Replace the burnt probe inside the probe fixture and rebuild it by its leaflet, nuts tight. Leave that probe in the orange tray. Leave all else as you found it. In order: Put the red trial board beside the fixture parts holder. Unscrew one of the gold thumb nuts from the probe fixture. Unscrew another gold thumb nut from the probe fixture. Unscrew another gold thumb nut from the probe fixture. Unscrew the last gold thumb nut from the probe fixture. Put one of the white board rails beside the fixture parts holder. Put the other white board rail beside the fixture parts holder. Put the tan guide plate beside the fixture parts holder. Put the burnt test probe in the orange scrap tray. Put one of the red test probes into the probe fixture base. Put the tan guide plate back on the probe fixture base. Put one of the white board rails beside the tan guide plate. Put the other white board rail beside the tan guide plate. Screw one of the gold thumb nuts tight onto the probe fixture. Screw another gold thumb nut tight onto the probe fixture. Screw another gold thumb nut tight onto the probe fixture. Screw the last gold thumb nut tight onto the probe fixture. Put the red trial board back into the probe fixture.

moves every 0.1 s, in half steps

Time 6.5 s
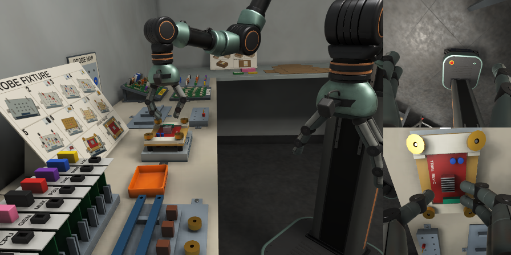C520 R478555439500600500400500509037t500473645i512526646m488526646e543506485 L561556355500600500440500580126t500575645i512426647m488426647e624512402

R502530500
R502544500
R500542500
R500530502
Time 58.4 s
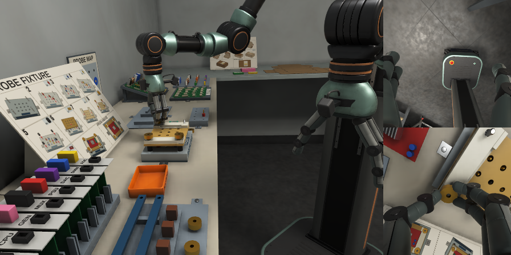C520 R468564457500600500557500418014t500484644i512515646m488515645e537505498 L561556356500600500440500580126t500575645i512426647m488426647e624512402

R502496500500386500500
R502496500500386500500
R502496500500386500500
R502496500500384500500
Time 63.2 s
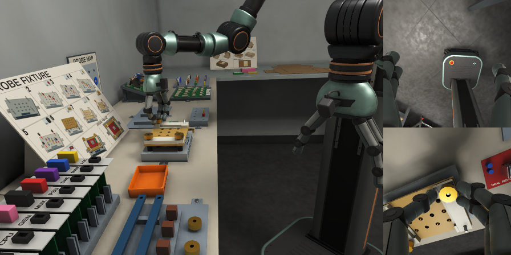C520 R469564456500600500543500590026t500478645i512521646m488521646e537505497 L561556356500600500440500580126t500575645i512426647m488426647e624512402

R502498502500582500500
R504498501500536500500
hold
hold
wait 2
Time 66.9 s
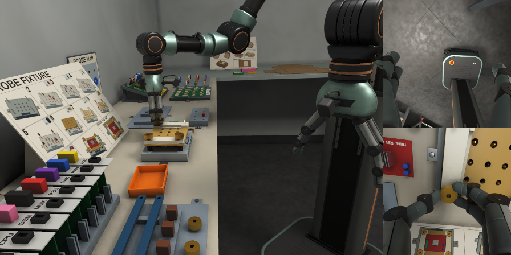C520 R469564457500600500518500402015t500484644i512515645m488516646e537505498 L561556356500600500440500580126t500575645i512426647m488426647e624512402

R502496500498384500500
R502496500498386500500
R502496498500384502500
R502496498500384502500
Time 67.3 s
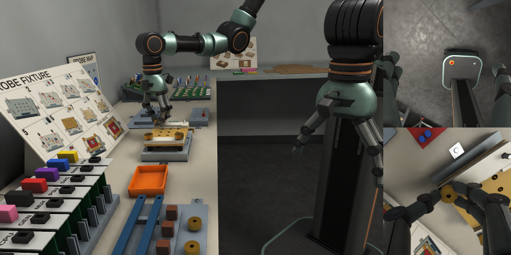C520 R468564457500600500585500448015t500484644i512515645m488516646e537505498 L561556356500600500440500580126t500575645i512426647m488426647e624512402

R502496498500382500500
R504496498500386500500
R504496498500386502500
R504496499500420502500
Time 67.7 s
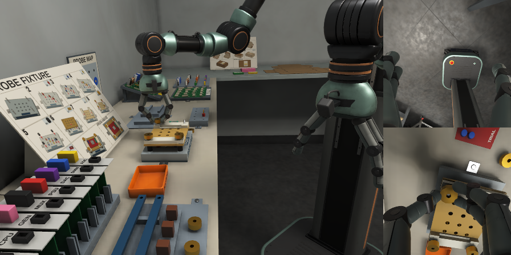C520 R468564457500600500598500520015t500484644i512515645m488516646e537505497 L561556356500600500440500580126t500575645i512426647m488426647e624512402

R504496499500464500500
hold
hold
Rt500520491i500485494m500483493
R504496501500502500500t500509496i500493497m500492497
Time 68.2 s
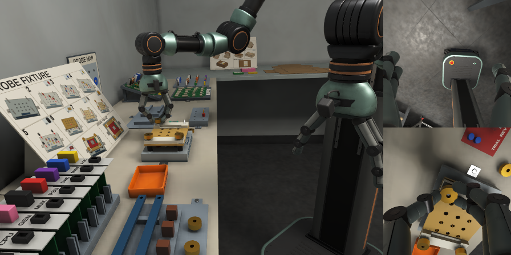C520 R468564457500600500594500535015t500484644i512515645m488516646e537505497 L561556356500600500440500580126t500575645i512426647m488426647e624512402

Rt500499500i500501500m500501500
R504496499500504500500t500498500i500502500m500502500
R502496500500510502500t500498500i500503500m500503500
R502498500500524502500
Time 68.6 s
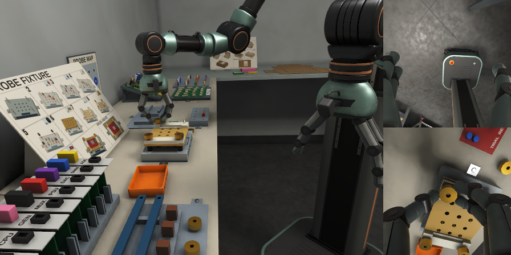C520 R468564457500600500596500529021t500481645i512518646m488519646e537505497 L561556356500600500440500580126t500575645i512426647m488426647e624512402

R502498502500560500500
R502498502500594500500
R502498502500612500500
R502498502500614500500
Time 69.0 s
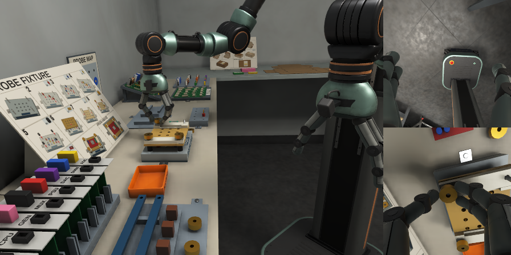C520 R468564457500600500596500472022t500480645i512518646m488520646e537505497 L561556356500600500440500580126t500575645i512426647m488426647e624512402

R504496503500616500500
R504496501500616500500i500501500
R504498501500616500500t500499500
R502498502500616500500i500502500m500501500
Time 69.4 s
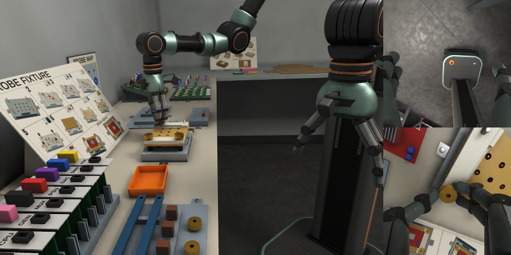C520 R469564457500600500533500406023t500480645i512519646m488520646e537505498 L561556356500600500440500580126t500575645i512426647m488426647e624512402

R504498501500616500500
R504498499500618500500t500499501i500502501
R504498499500618500500t500499501m500501501
R504496499500614500500t500498501
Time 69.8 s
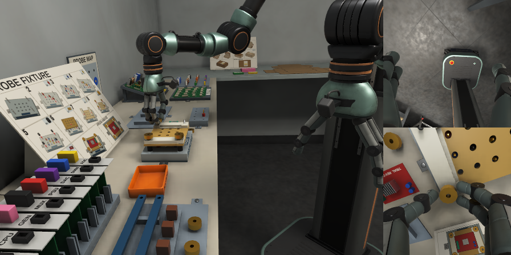C520 R469564457500600500450500413026t500478645i512521646m488521646e537505498 L561556356500600500440500580126t500575645i512426647m488426647e624512402

R504496499500612500500
R504498499500614500500
R504498499500614500500
R502498498500616500500
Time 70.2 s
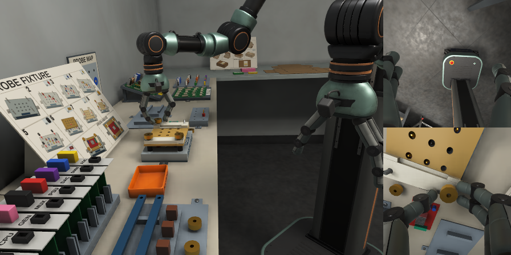C520 R469564457500600500405500470027t500478646i512521647m488521647e538505498 L561556356500600500440500580126t500575645i512426647m488426647e624512402

R502496498500614500500
R502496498500616500500
R502498500500616500500
R502498500502614500500
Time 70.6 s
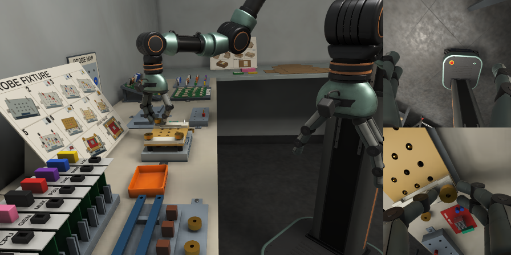C520 R469564457500600500420501560027t500477646i512521647m488521647e538505498 L561556356500600500440500580126t500575645i512426647m488426647e624512402

R502498500502614500500
R502498498500616500500
R500498500500616502500
R500496500500616500500
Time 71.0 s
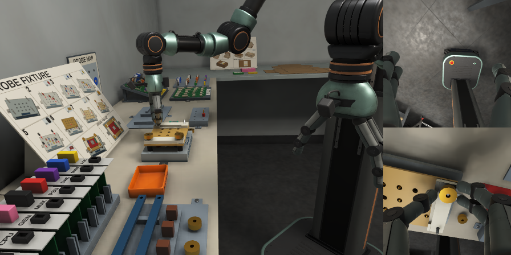C520 R469564457500600500492500600027t500477646i512521647m488521647e537505497 L561556356500600500440500580126t500575645i512426647m488426647e624512402

R502496500500614500500
R500498502500614500500
R502498502500614500500
R502498502500582500500
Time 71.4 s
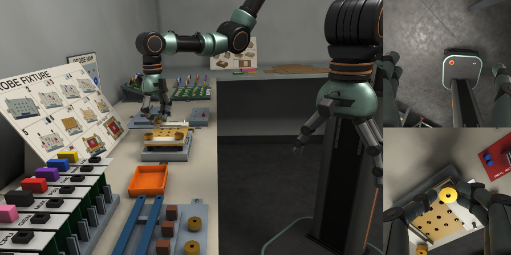C520 R468564457500600500567500574027t500477646i512521647m488521647e537505497 L561556356500600500440500580126t500575645i512426647m488426647e624512402

R502498502500538500500
hold
hold
Rt500502500i500498500m500498500
R502496500500498500500t500505500i500495500m500495500
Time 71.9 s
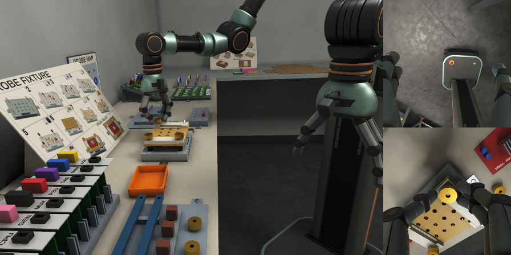C520 R468564457500600500573500568025t500478646i512521647m488521647e537505497 L561556356500600500440500580126t500575645i512426647m488426647e624512402

Rt500505500m500495500
R502498500500496500500t500502500i500498500m500498500
R504498499500490500500t500508497i500494498m500494498
R504498499500476500500t500517493i500487495m500487495
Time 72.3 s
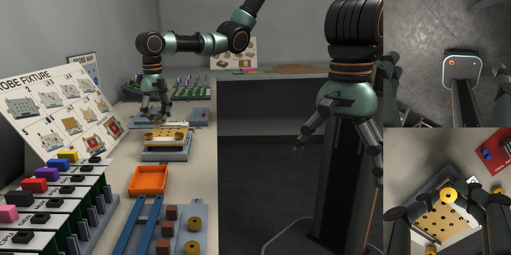C520 R468564457500600500569500573017t500482645i512517646m488516646e537505497 L561556356500600500440500580126t500575645i512426647m488426647e624512402

R504498499500440502500t500524488i500482492m500481492
R504498499500404502500t500521490i500484494m500484494
R504496501500390500500
R504496501500386500500
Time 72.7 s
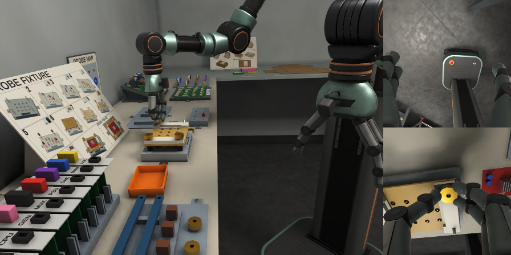C520 R469564456500600500507500600014t500484644i512515646m488515646e537505497 L561556355500600500440500580126t500575645i512426647m488426647e624512402

R504496501500384500500
R504496501500386500500t500519492i500486495
R504496501500384500500t500518492m500486495
R504496501498384500500i500487495
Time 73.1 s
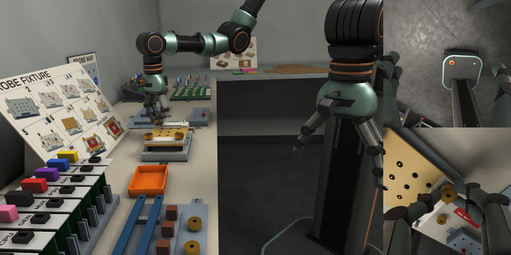C520 R469564456500600500430500571014t500484645i512515646m488515646e538505497 L561556355500600500440500580126t500575645i512426647m488426647e624512402

R502496502498384500500m500487495
R502496504500384500500t500517493
R502496504500384502500t500516493i500488496m500488495
R502498502500382500500
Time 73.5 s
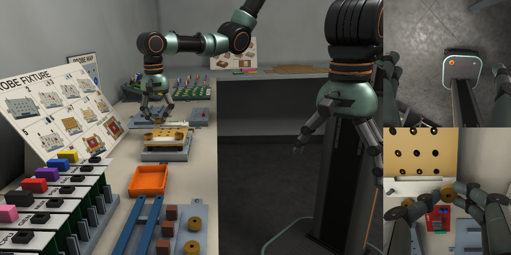C520 R469564457500600500400500495014t500484645i512515646m488515646e538505498 L561556355500600500440500580126t500575645i512426647m488426647e624512402

R502496502500386500500t500515494i500489496
R502496502500384500500m500489496
R500498502498386500500
R500496502500386500500
